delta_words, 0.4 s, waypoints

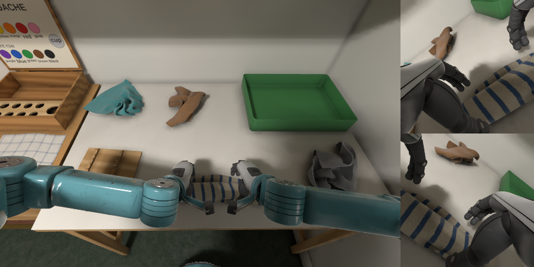R 108 542 232, -15 99 2, -1 -2 100, 70, tips 15 4 124, 21 89 125, 4 90 125. L -29 542 230, 15 99 2, 1 2 -100, 70, tips 15 -4 125, 21 -89 126, 4 -90 125. Base. Head 0 52. Camera 596, 0 78 62, 100 0 0

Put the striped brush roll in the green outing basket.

R down 37 tipaway 1 open 1t500500500i500500500m500500500 L down 37 tipaway 1 open 1t500500500i500500500m500500500 B500500500
